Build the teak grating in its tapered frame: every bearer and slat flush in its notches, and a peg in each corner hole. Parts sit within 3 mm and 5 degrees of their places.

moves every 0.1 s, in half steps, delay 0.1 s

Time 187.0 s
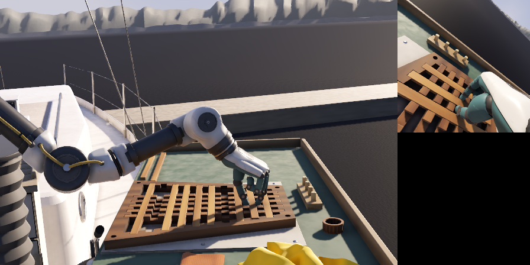C512 R526605530501600503600499496004t516532625i516559626m507545563r490543556l479541552e424576514

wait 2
R496496501
hold
Rt500505499i500495499
Rt500499500i500499500
Rt500498500i500502500
Rt500496500i500504500
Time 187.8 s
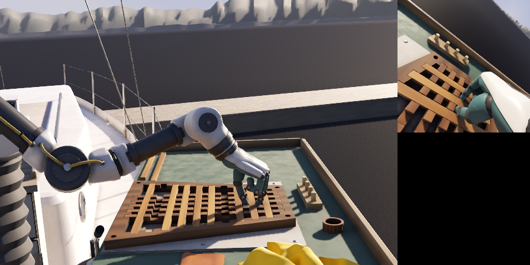C512 R526605530500600503600500496006t515531625i516560626m507545563r490543556l479541552e424575514

R498496500t500495499i499506499m500500502r500499502l500499502
R498494500m500499505r500498504l500499504
R498486500i499502499m500499504r500499503l500499503
R496472501t499496500m500498505r500499506l501498503
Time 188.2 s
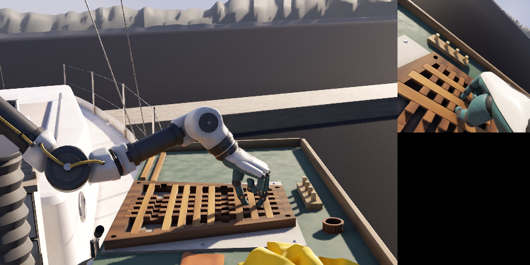C512 R526605530500600503600500496008t516530624i516563625m507544567r490541560l478540555e424575514

R491454508498504500500m500499504l501498503
R484438520498512498500t500500501m500499504r500499505
R471444538498524498500t500502500r500500502
R456466558498536498500m500500502r500500502l500500501
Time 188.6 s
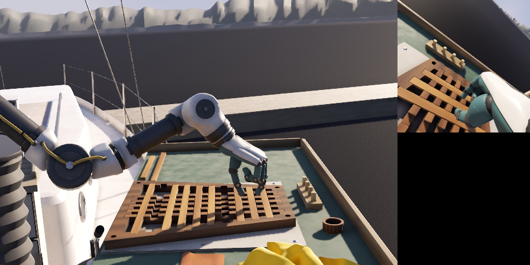C512 R523595533501600502599499489011t515527624i515565625m507542572r490540565l479538558e425575518

R443486573498544500500t500502500i500499500m500500502
R436496578498546500500l500501501
R438496569496542501500m499501502l500501501
R448496557496536501500
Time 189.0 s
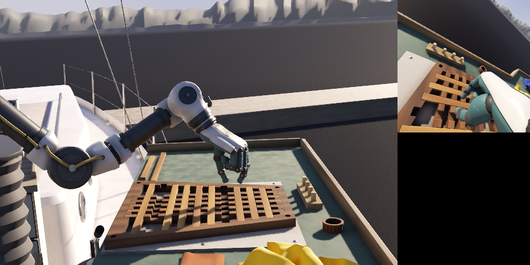C512 R512594547501600501592499461009t515529624i515564625m507542573r490540566l479539559e419579534

R465496538498524500500
hold
hold
hold
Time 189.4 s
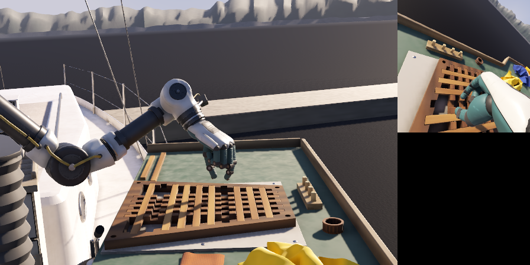C512 R508594552501600500587499451009t515529624i515564625m506543574r490540566l479539559e417580541

R498496500500500500500
B500500501
B498502508
B493507521
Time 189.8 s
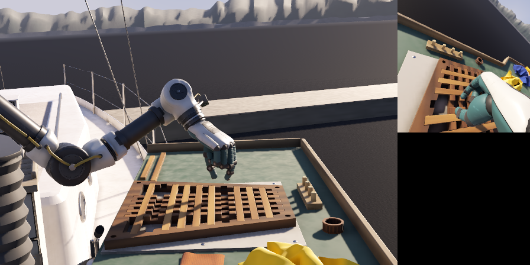C512 R508594553501600500587499451009t515529624i515564625m506543574r490540566l479539559e417579541

B488512538
B483516552
B479519563
B477522570
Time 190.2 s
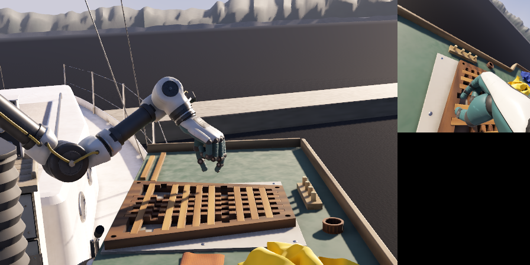C512 R499594578501600500593499464009t515529624i515564625m506543574r490540566l479539559e409580554

B476523574
R500498498 B476523575
B477521571
B479519563
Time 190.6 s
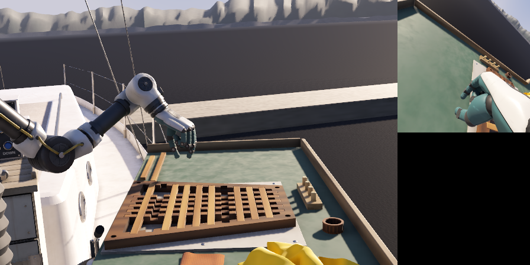C512 R478594613501600500599499484009t515529624i515564625m506543574r490540566l479539559e396580571

B483515552
B488512539
B493507523
hold
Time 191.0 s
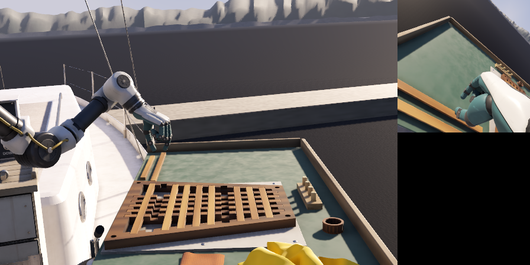C512 R463594631501600500600499496009t515529624i515564625m506543574r490540566l479539559e387579579

hold
hold
hold
hold
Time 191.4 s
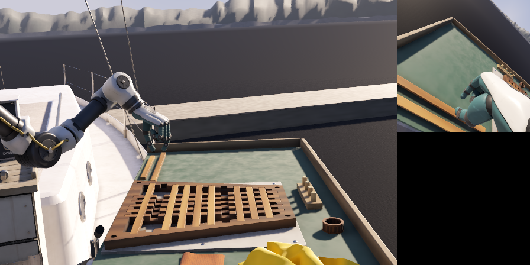C512 R463594631501600500600499496009t515529624i515564625m506543574r490540566l479539559e387579579

R492514502
R493536504
R493558504500498498500
R493560504500498498500
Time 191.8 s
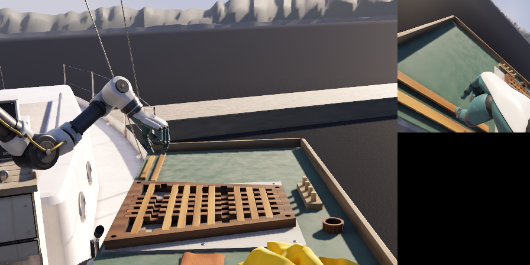C512 R462600632501600500600499497009t515529624i515564625m506543574r490540566l479539559e385581578

R494550501
R496532501
R500514500
R502508500
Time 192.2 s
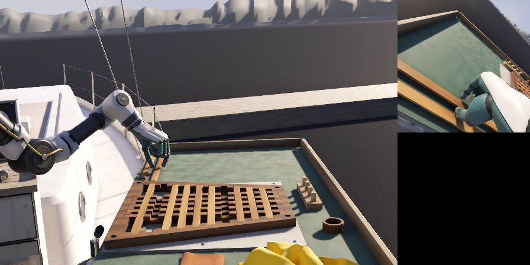C512 R462608632502600500600498497009t515529624i515564625m506543574r490540566l479539559e383583577

hold
hold
hold
Rt500505500i500496500
hold
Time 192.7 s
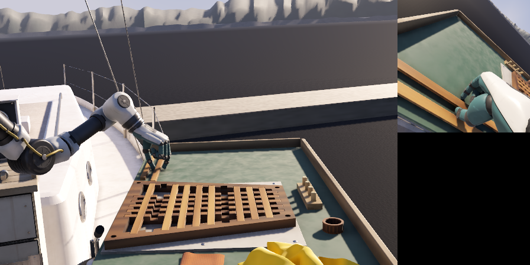C512 R463609632502600500600498497009t515530625i515564625m506543574r490540566l479539559e383583576

Rt500505500i500496500
Ri501495500
Rt500504499i500496499m500500499
Rt500508497i501492497m500500497r500500497l500500498
Ri501493497l501500497
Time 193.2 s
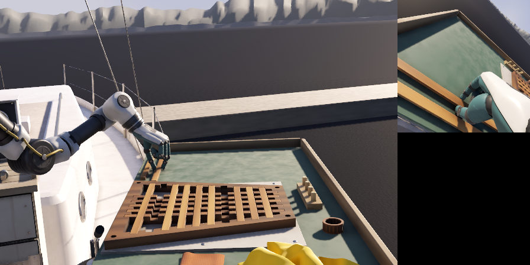C512 R463609632502600500600498497004t515533625i515560625m506543573r490540566l478539559e383583576

Rt500510497i501492497m500500497
Rt501510498i501492498m500500497r500500497l501501497
Rm500500497r500500497
Rt501509498m500500497l500500498
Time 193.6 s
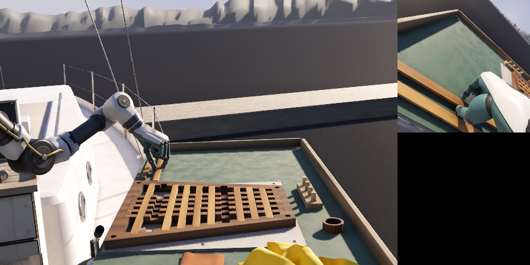C512 R463609632502600500600498497003t515534625i515560625m506544570r490540561l479540555e383583576

Rm500500497r500500497l500500498
hold
Rm500500497r500501497l500501498
hold
Rm500500497l500501499
R498488500m500501498r499501499l500501499
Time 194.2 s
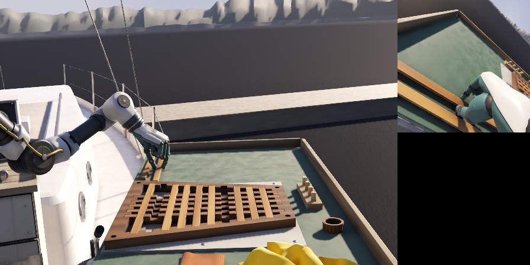C512 R463609632502600500600498497003t515534625i515561625m506544565r490541558l479541552e383583576

R498470500
R499440494500498502500
R503412485501496504500
R516410458500490510500
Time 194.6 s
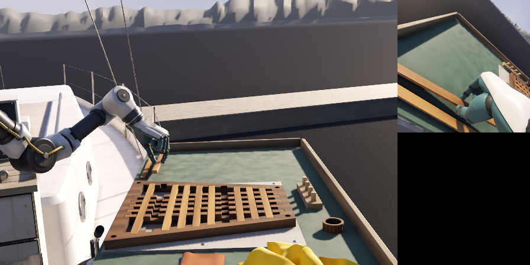C512 R463600631500600500600500498003t515534625i515561625m506545564r490542557l478541551e386581577

R535440420500480520500
R549470388500470529500
R557488375500466531500
R550494384498468529500
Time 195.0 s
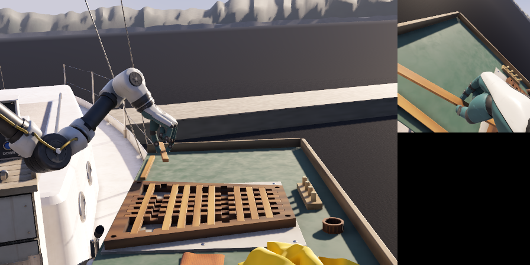C512 R471592613485599499598515515003t515534625i515561625m506545564r490542557l478541551e403578559

R538496407497476525500
R521494443497484517500
R507494474500492508500
hold
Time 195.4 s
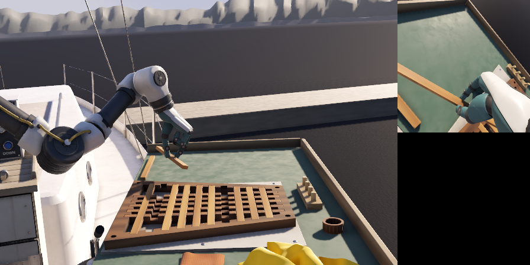C512 R476592599473596495592527527003t515534625i515561625m506545564r490542557l478541551e412572545

hold
hold
hold
hold
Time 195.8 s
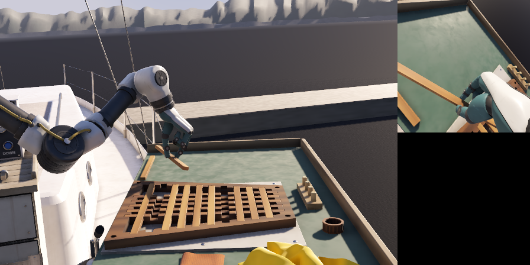C512 R476592599473596495592527527003t515534625i515561625m506545564r490542557l478541551e412571545

hold
R498496500
hold
hold
